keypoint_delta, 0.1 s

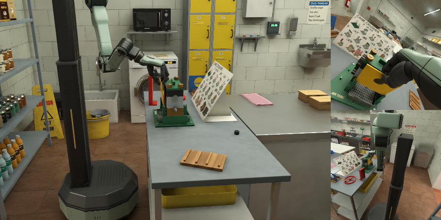R -25 387 1542, 27 96 2, 96 -27 4, 0, tips 19 45 148, 31 62 150, 9 64 149, -13 47 69. Base. Camera 1460, 0 33 94, 100 0 0

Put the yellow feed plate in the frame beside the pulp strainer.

R486510498527493503525489503t502519493i497490496m499492497r500500500 B500500500
